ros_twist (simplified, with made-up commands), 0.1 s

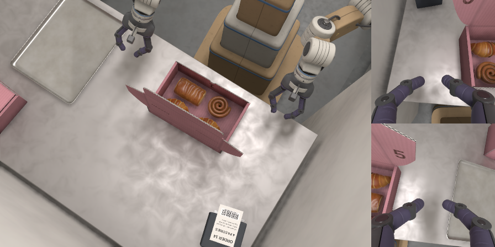R 522 -277 231, 42 -15 -89, 8 -98 20, 28, tips 0 -22 146, 0 22 147. L 462 212 168, 55 0 -84, 1 -100 0, 26, tips 0 22 146, 0 -21 146. Base. Camera 860 101 1360, -19 -11 -98, -47 88 -1

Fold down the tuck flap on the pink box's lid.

right_twist: {linear: {x: 0.189, y: 0.197, z: 0.184}, angular: {x: -0.80, y: -0.36, z: 2.01}}
right_gripper: {position: 0.028}
right_thumb: {thumb_x: 0.000, thumb_y: 0.000, thumb_z: 0.000}
right_index: {index_x: 0.000, index_y: 0.000, index_z: 0.000}
left_twist: {linear: {x: 0.001, y: 0.003, z: -0.002}, angular: {x: 0.00, y: 0.00, z: 0.00}}
left_gripper: {position: 0.026}
left_thumb: {thumb_x: 0.000, thumb_y: 0.000, thumb_z: 0.000}
left_index: {index_x: 0.000, index_y: 0.000, index_z: 0.000}
cmd_vel: {linear: {x: 0.000, y: 0.000}, angular: {z: 0.00}}
